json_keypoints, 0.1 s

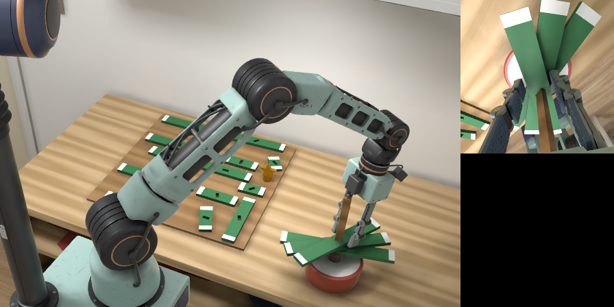R 426 -355 135, -17 11 -98, -56 -83 1, 43. Base. Camera -583 -447 1105, 73 29 -61, 39 -92 4
{"arm": {"points": [446.9, -368.1, 252.3, 443.6, -328.8, 134.7, 408.3, -380.7, 135.1]}, "base": [0.0, 0.0, 0.000]}

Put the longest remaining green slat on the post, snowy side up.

{"arm": {"points": [448.9, -368.2, 257.3, 445.9, -328.8, 139.7, 410.5, -380.8, 140.0]}, "base": [-0.3, 0.1, 0.000]}
